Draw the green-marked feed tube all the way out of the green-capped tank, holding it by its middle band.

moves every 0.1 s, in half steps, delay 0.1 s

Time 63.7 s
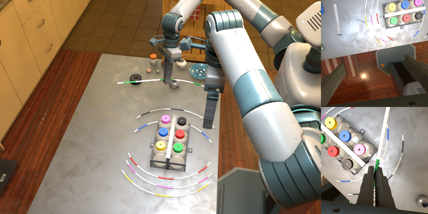C548 R507730497494598480462516591004e564650575 L535662396500600500520500598128e559615317

R511578594527530473500
R512588592525528475500
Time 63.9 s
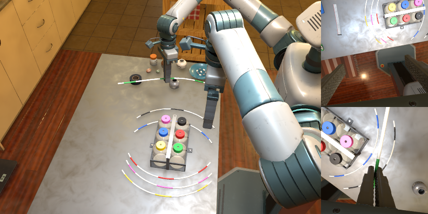C548 R508736505502599488471512595004e563651575 L535662396500600500520500598128e559615317

R510600588521524478500e475540491
R509610580516518484500
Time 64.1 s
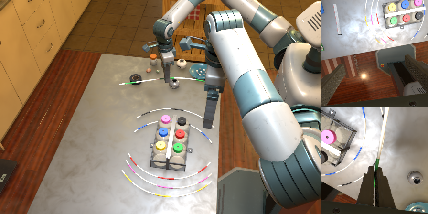C548 R508745515511599496482506598004e560655574 L535662396500600500520500598128e559615317

R508618569511510491500
R506620555
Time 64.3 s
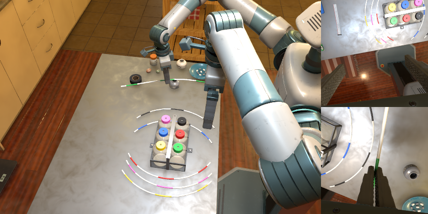C548 R509755522516599500487502599004e559660574 L535662396500600500520500598128e559615317

R505622543
R503616530502500500500e486566500
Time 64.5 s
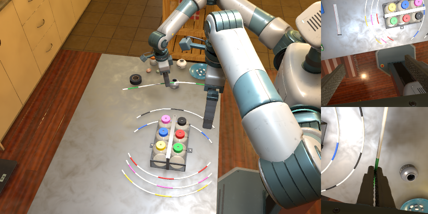C548 R509763526517599501488501599004e559663575 L535662396500600500520500598128e559615317

R502606518e483562494
R501590510e483548490
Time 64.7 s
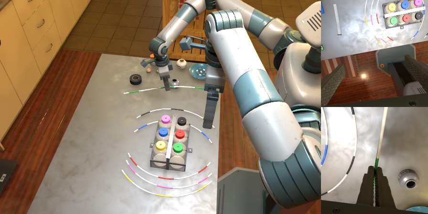C548 R510774529517599502488500599004e558669576 L535662396500600500520500598128e559615317

R502574504e489552495
R502560502e492552497
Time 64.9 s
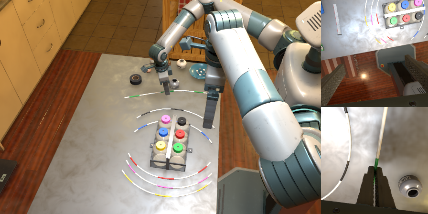C548 R509782530518598502488500599004e556674575 L535662396500600500520500598128e559615317

R502544500e498552502
R502528500
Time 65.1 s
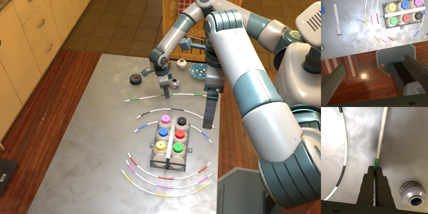C548 R509788530517598502488500599004e556678574 L535662396500600500520500598128e559615317

hold
R502504500
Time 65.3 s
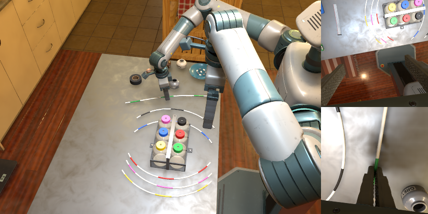C548 R509791531517598502488500599004e556682575 L535662396500600500520500598128e559614317

hold
hold
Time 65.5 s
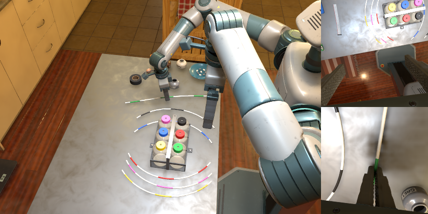C548 R509792531517599502488500599004e556682575 L535662396500600500520500598128e559614317

hold
R502498500500500500521
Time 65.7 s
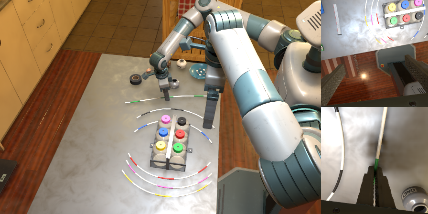C548 R509792531517599502488500599004e556683575 L535662396500600500520500598128e559614317

hold
hold
